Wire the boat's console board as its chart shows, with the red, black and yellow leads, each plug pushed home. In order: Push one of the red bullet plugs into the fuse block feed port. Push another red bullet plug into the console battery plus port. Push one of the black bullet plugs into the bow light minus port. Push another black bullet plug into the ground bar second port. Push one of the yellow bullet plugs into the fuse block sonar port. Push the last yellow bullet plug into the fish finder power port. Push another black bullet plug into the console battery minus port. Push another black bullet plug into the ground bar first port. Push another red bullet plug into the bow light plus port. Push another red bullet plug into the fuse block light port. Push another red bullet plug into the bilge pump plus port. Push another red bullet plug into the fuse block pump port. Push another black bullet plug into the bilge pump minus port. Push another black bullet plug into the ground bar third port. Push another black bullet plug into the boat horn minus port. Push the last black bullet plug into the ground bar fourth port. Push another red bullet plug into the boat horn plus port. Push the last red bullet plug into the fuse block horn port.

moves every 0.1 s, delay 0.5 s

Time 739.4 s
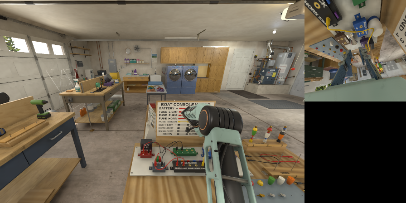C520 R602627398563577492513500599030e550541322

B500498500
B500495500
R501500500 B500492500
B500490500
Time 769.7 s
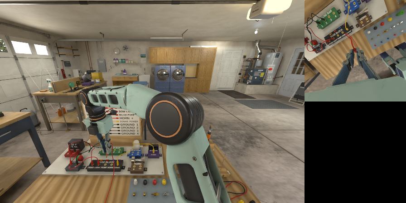C520 R444600359503600509596500474011e512523299

R513524542515494499500e501505508
R513524542515494499500
R514524538513494500500
R515524530511495500500
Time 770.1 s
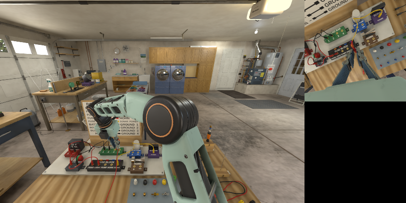C520 R448611379506595531598500482011e510526302

R517522521508497500500
R517520510
R517519504502500500500
R514516501
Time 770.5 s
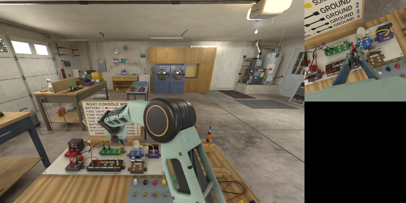C520 R454622398505586551600500491011e510528305

R510514499
R506510500
R503506500
hold
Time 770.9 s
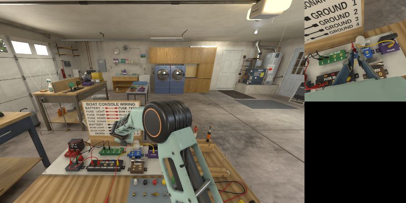C520 R462632408502579561600500496011e509531308

R500501500
hold
R500500500
hold
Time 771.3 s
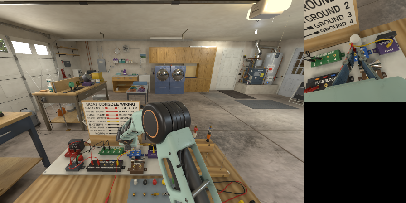C520 R466639408502578562600500496011e508531308

hold
hold
R497500500
R493501501
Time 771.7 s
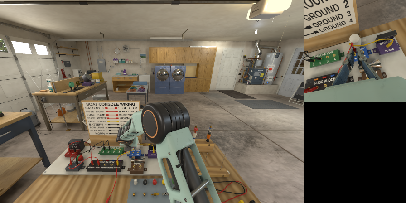C520 R467639408502578562600500496011e508532309

R491503501
R491505501501500500500
R494508501
R497510500
R500511499
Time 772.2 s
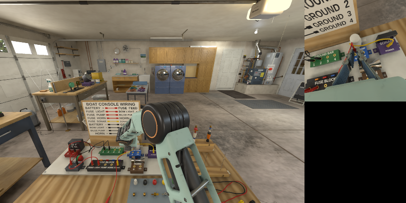C520 R466639408502578562600500496011e508532309

R501509499
R502506499
R502504498
R502503499
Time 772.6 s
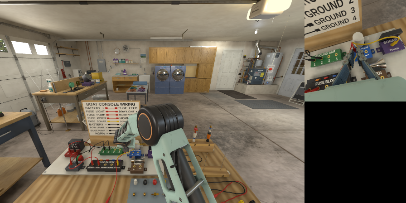C520 R463642408503578563600500496011e505534310

R501503500
R501504500
R501504500
R500504500
